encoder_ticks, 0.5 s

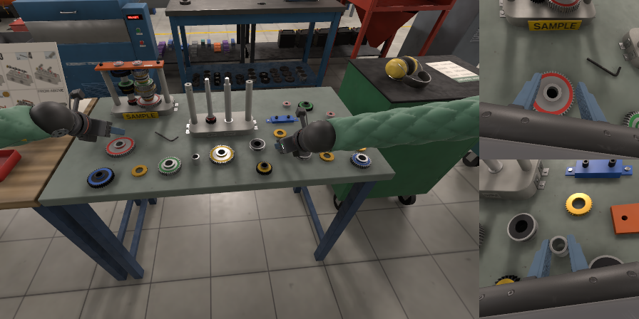R joints 95 58 -119 126 -151 47 78, 725 -213 33, 67 24 -71, 33 -94 0, 26. L joints 96 69 -111 117 -128 38 47, 792 357 86, 66 -24 -71, -34 -94 0, 55. Torso joints 636. Base. Head -6 45. Camera 142 -7 576, 69 -7 -72, -10 -100 0
3130,2708,694,3482,325,2585,2931,26,3135,2838,783,3375,587,2478,2586,55,636,0,0,2048,1985,2565

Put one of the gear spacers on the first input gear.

3201,2633,724,3464,440,2645,2939,0,3135,2837,783,3374,587,2477,2586,55,636,0,0,2048,1984,2565
